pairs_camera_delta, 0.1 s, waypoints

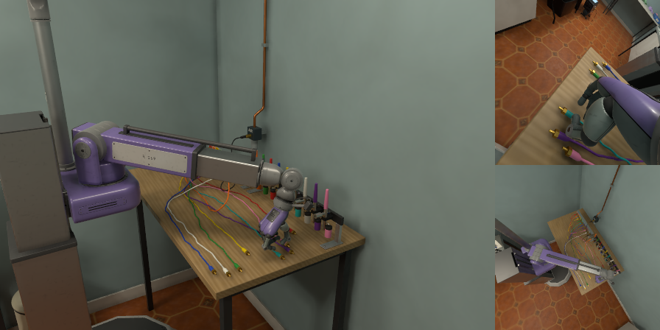R 100 266 1261, 22 85 47, -83 42 -37, 6, tips 17 30 104, 18 65 105, 6 36 86, -9 32 79, -18 32 70. Base. Camera 742, 0 -93 -36

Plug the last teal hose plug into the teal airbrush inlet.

position x=-1 y=+3 z=+2 rotation rx=+0.0 ry=-0.2 rz=-0.2 grip=-1 thumb thumb_x=+0 thumb_y=+0 thumb_z=+0 index index_x=-1 index_y=+0 index_z=+0 middle middle_x=+0 middle_y=+0 middle_z=-1 ring ring_x=+0 ring_y=+0 ring_z=-1 little little_x=+0 little_y=+0 little_z=+1 | base forward=+0 left=+0 turn_left=+0.0
